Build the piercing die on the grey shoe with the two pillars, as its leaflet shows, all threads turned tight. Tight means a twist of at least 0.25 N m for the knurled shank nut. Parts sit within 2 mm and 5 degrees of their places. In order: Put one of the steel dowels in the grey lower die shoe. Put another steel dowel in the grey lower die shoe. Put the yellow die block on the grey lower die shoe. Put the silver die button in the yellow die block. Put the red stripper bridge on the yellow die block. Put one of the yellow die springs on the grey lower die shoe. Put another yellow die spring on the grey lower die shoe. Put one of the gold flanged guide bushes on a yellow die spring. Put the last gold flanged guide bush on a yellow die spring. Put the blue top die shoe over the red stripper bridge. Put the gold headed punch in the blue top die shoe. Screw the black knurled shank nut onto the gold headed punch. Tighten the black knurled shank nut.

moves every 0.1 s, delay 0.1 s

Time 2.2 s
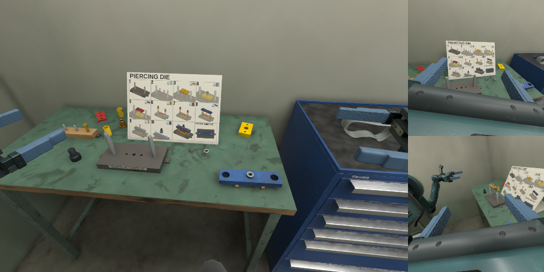C539 R560547309406507533533501594110e610599240 L422554324540508591591511460110e401608227 E502538

hold
B503502501
B510506503
B521511507
B532517510
B541522513
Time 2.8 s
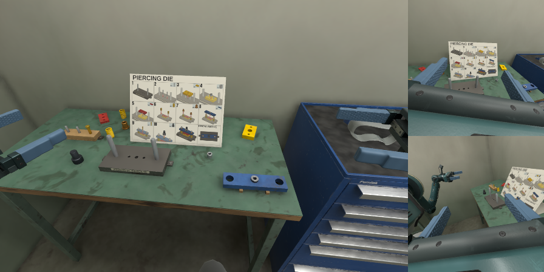C539 R560547309406506533533501594110e610599241 L422554324540507592591511460110e401608228 E502538

B549527515
B555530517
B558532518
B559533518
B558532518
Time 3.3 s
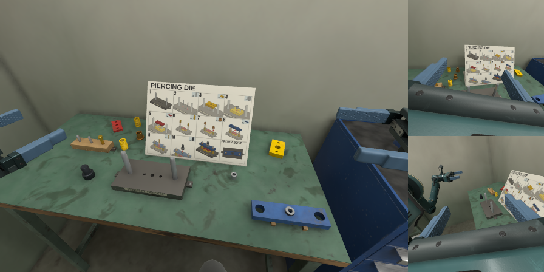C539 R560547309406507533533502594110e612599236 L422554324540508591591511460110e402608225 E502538

B556531518
B551528517
B545525515
B537521512
B528515509
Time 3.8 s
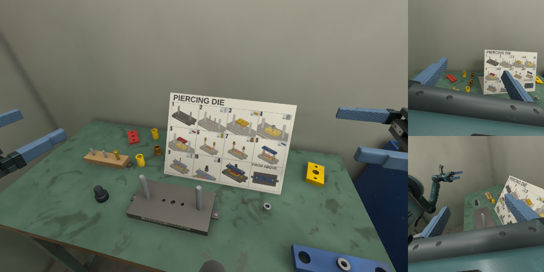C539 R560547309406507533533502594110e610599240 L422554324540508591591511460110e401608227 E502538

B518509505
B508504502
hold
hold
hold
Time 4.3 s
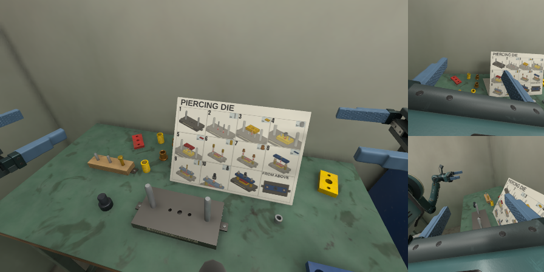C539 R560547309406507533533501594110e610599241 L422554325540507591591511460110e401608228 E502538

hold
hold
hold
hold
R500505500e500505500 L500505500e500505500
R500514500e500514500 L500514500e500514500
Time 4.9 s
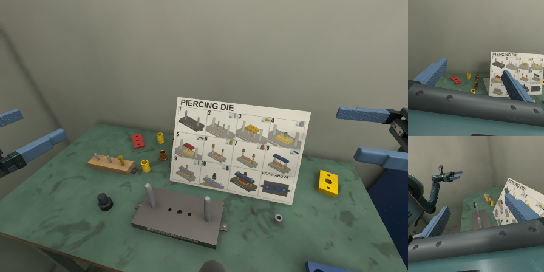C539 R560547309406507533533501594110e610599240 L422554324540508591591511460110e401608227 E502538

R500521500e500521500 L500521500e500521500
R500522500e500522500 L500522500e500522500
R500519500e501520501 L500519500e499520501
R500513500e501514501 L500513500e499514501
hold
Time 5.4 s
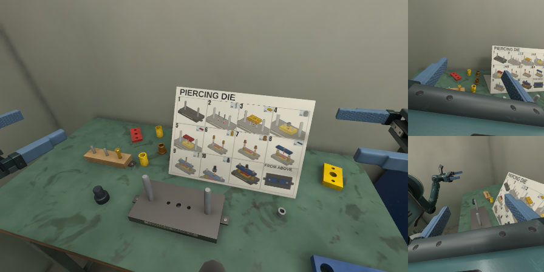C539 R560547309406506533533501594110e610599240 L422554324540507591591511460110e401608228 E502538

hold
hold
hold
E500501
E497512
E492529
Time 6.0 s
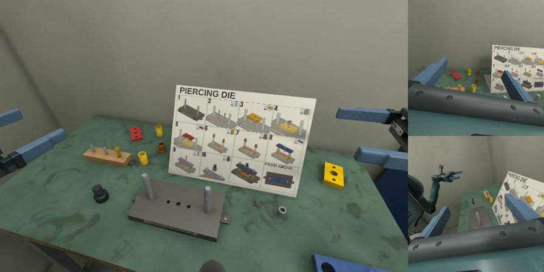C539 R560547309406507533533501594110e610599240 L422554324540507591591511460110e401608227 E502538

E490539
E491533
hold
hold
hold
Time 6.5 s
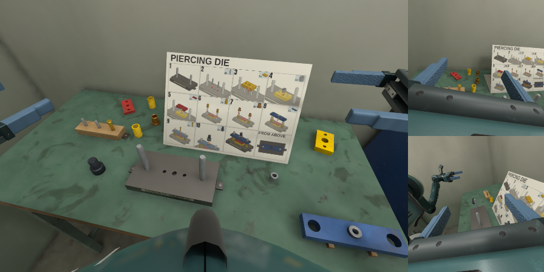C548 R557543312405507529530501596110e609596246 L418550323536508593592511463110e401605225 E500547

hold
hold
hold
R507509506499501497500 L497509509497499500460
R515519513498501494500 L493519519494497500460
R523530520497502492500 L490529529491496501460
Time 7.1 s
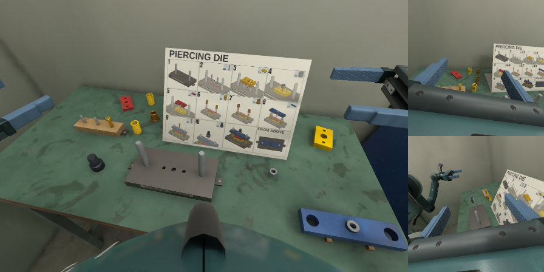C548 R559546314405510530530501595110e610596246 L418553325535510593593510464105e400605225 E500547

R528536523496503490500 L488535534488495501460
R531540526495503488500 L487540537486495501460
R532541527495503487500 L486541538486494501460
R533541527496503487500 L486541539486494501460
R533541527496503487500 L486541539486494501500
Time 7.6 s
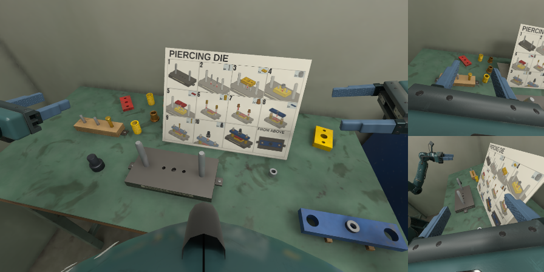C548 R576567328411532533535502593110e615590247 L411574346525533591596504472056e395601236 E500547

R533541527495503487500 L486542539486494501500
R533540527495504487500 L487541538486493501500
R534540527495504487500 L489539536486493501500
R535540528496504487500 L492536533487494501500e507497534
R534540528496503487500 L495528526490496501500
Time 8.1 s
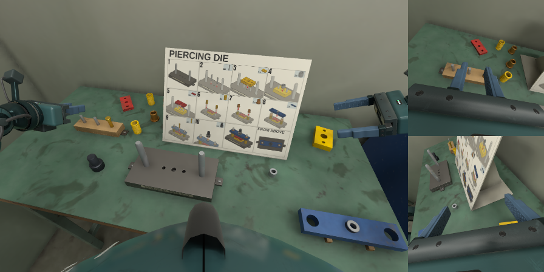C548 R594588342422553534541502591110e618583254 L405595365515555582598501482034e395598253 E500547

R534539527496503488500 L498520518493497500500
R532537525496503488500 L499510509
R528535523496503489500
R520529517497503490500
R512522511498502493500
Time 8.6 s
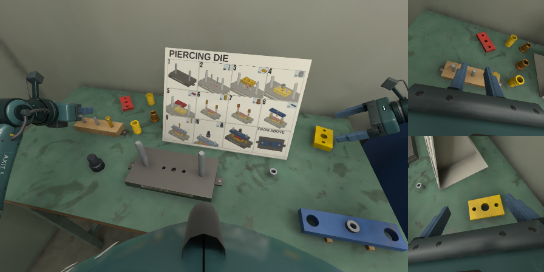C548 R609607354436570532546501589110e616577267 L405600370513561579599500484034e397598258 E500547

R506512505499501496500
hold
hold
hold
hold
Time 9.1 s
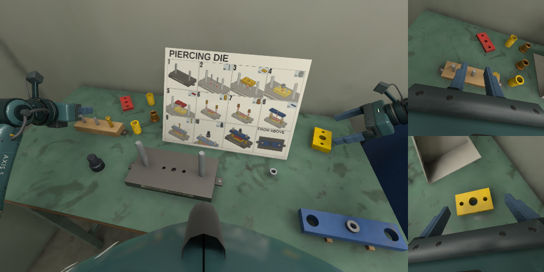C548 R610610355438572532546500589110e615577268 L405600370513560579599500484034e397598258 E500547

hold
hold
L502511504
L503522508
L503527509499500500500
